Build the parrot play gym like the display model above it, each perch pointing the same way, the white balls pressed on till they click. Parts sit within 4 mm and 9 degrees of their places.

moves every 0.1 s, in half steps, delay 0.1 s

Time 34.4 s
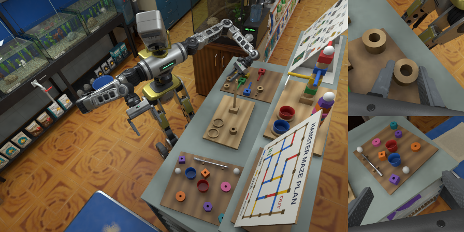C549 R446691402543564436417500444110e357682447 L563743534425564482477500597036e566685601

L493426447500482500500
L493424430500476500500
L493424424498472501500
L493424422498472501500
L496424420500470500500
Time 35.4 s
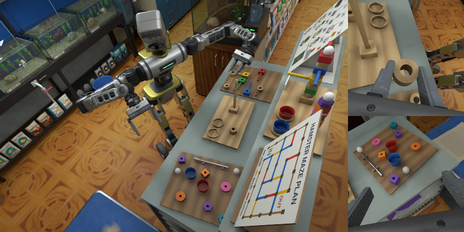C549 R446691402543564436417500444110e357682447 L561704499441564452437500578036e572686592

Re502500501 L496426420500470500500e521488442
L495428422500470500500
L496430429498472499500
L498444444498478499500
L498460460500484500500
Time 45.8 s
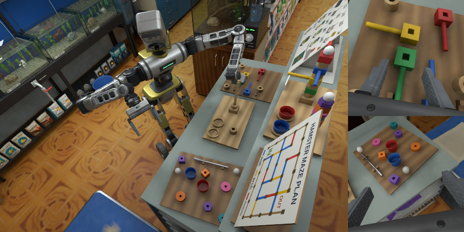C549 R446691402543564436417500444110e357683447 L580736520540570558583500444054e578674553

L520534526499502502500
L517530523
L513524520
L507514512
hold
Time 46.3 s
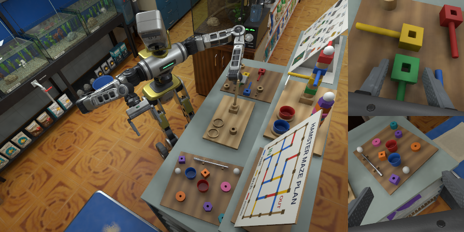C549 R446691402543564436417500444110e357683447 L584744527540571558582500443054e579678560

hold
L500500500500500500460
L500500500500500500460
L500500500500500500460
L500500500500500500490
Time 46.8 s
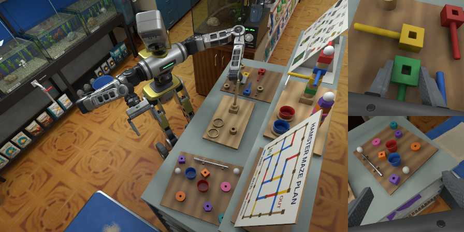C549 R446691402543564436417500444110e357683447 L585745528540571558582500443039e579678560

L500500500500500500490
L500500500500500500490
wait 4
L499474496500504500500e498482501
L498452493500508500500
L496452483499520498500
L494466474500530500500
L492476469500536500500
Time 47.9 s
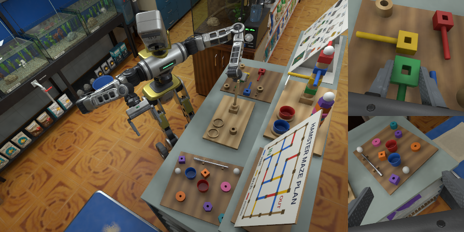C549 R446691402543564436417500444110e357683447 L584737526545571554578500437039e578674561

L490482468500538500500
L490486466500538500500
L492486467500536500500
L492484467500536500500
L490484466500538500500
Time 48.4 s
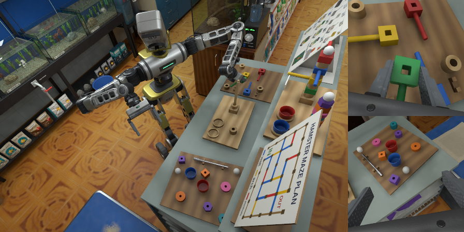C549 R446691402543564436417500444110e357683447 L582732517560571536552500414039e578672559

L488484468500538500500
L490484468500538500500e497488503
L490482468500536500500e497484505
L489482470500536500500
L489480470500538500500
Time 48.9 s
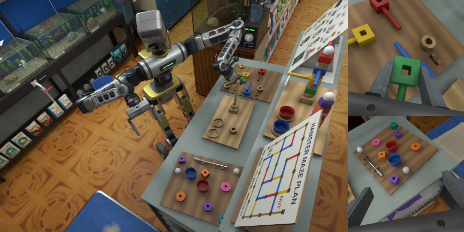C549 R446691402543564436417500444110e357683447 L579728508569571514519500402039e577669560

L491478471500538500500
L491478473500536500500
L489478472498536499500
L488476474498538499500
L490474475500538500500
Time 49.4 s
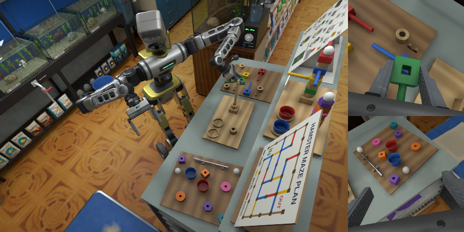C549 R446691402543564436417500444110e357683447 L576722501570571489485500401039e577668565

L490474477500538500500e494500538
L490474477500536500500
L489472479500536500500
L489470479500538500500
L489470480500538500500
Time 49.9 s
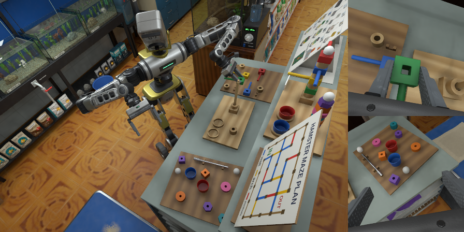C549 R446691402543564436417500444110e357683447 L573715494562570466452500412039e576669575

L489470480500538500500
L489470480500538500500
L489470480500536500500
L488470482500536500500
L488470482500538500500
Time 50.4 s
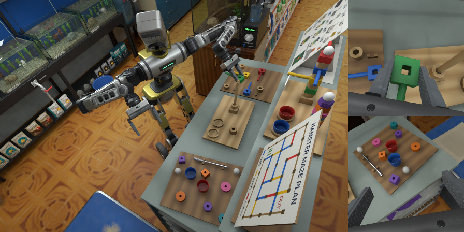C549 R446691402543564436417500444110e357683447 L570707489547571447425500434039e574673584

L488470482500538500500
L488470482500538500500
L486470482500538500500
L486470484500538500500
L486470484500536500500
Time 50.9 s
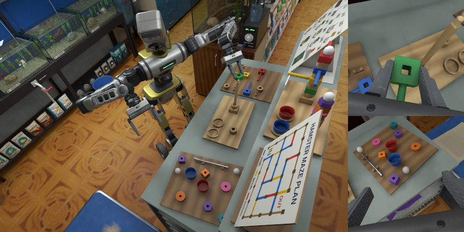C549 R446691402543564436417500444110e357683447 L567698484525571434407500464039e573676588

L488470484500536500500
L486470484500538500500e500484494
L485470486500538500500
L487468486498538499500
L487470486500538500500
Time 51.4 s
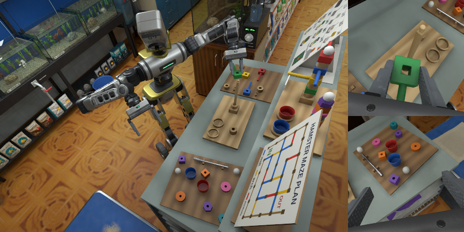C549 R446691402543564436417500444110e357683447 L563690480501571429400500498039e573673587

L487470486500538500500
L485470488500538500500
L487470488500536500500
L487472488500536500500
L488476491498530499500
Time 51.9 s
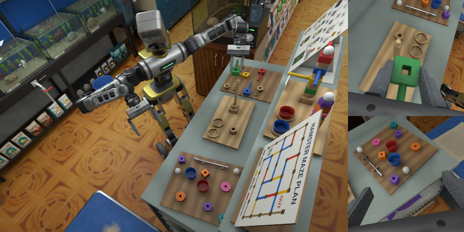C549 R446691402543564436417500444110e357683447 L559682476477571433405499533039e574669580

L491482494498522499500
hold
hold
L500500500500500500500
hold
L501500496
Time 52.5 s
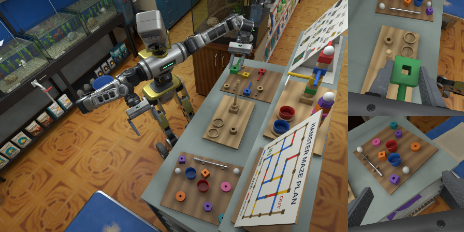C549 R446691402543564436417500444110e357683447 L557678475466570438412500548039e575666576

L505502483
L507504467
L508506454502500499500e499476463
L508506453
L509504457
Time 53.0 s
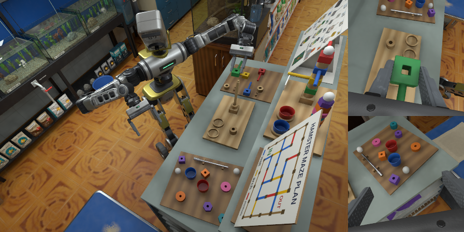C549 R446691402543564436417500444110e357683447 L559679469466571438412500548039e575664571

L509506467
L505510483
L500516494
L498520499
L500520500
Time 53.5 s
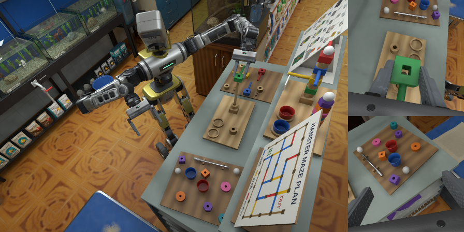C549 R446691402543564436417500444110e357683447 L560681461466571438412500548039e575662565

L502520501
L499520502
L498526501
L498534501
L499552502
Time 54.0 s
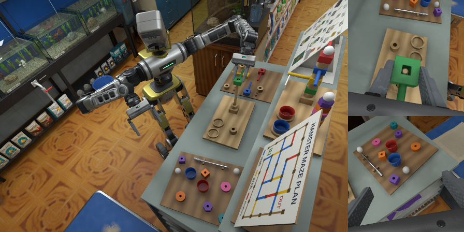C549 R446691402543564436417500444110e357683447 L560687462466571438412500548039e576664566

L499568502
L498576501e504520509
L497580503e504518509
L497580503
L497580503
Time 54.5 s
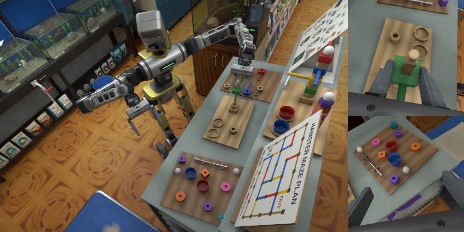C549 R446691402543564436417500444110e357683447 L559705462466571438412500548039e577670568

L495578503
L497576503
L498564501
L498550501
L498526501
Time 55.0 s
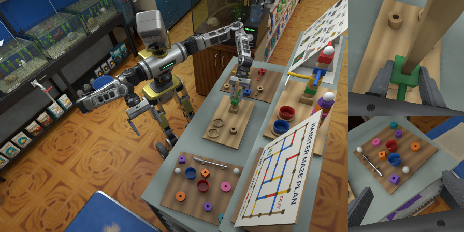C549 R446691402543564436417500444110e357683447 L559725463466571438412500548039e578676568

L500508500
hold
hold
L500502500500500500517
hold
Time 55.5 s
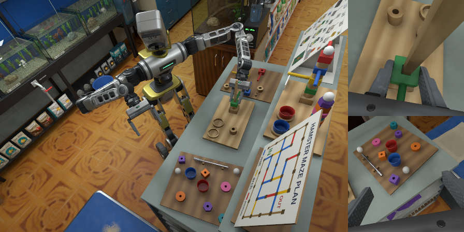C549 R446691402543564436417500444110e357682447 L558729463466571438412500548039e578677568

hold
hold
L506490508
L513474522
L520462540500502500500
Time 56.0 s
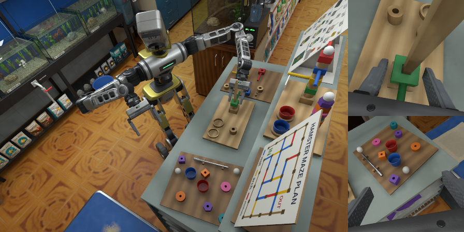C549 R446691401543564436417500444110e357683447 L559728463466571438412500548056e578677568

L528462559
L534476577499504502500
L535496590499508502500
L536512594498510501500
L535518596498508501500
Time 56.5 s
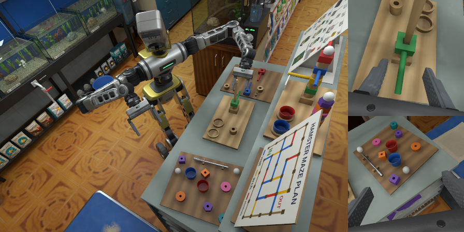C549 R446691402543564436417500444110e357683447 L566721481464571439414500551056e574681585

L535518596499508502500
L533518595499508502500
L535516596499510502500e462530552
L535516596499510502500e466532543
L536516594498508501500
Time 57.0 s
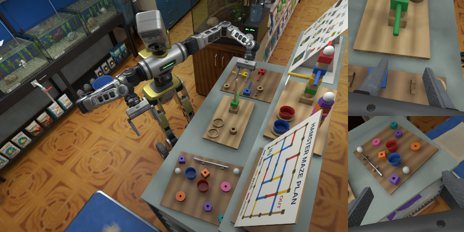C549 R446691402543564436417500444110e357683447 L575726507458569441418500557056e565689603

L535518596499508502500
L535518596499510502500
L535516596500510500500
L535516596500508500500
L535518596499508502500e487508511
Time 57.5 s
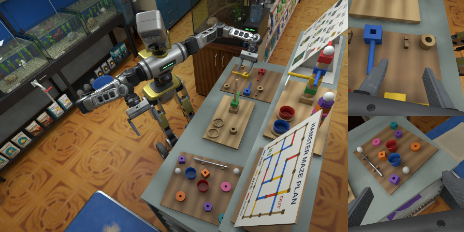C549 R446691402543564436417500444110e357683447 L585730533452567443423500564056e557695611

L537518594499508502500e495510503
L537518594499510502500
L536516594499510502497
L536516594500508500500
L530514582500506500500
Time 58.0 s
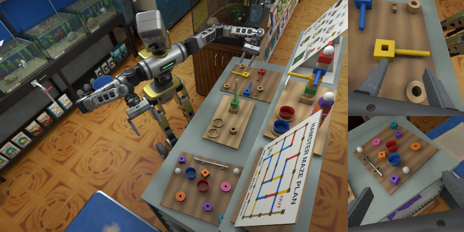C549 R446691402543564436417500444110e357683447 L594735559447565446429500570055e555696613

L524512560500506500500
L516508535
hold
L501500502
hold
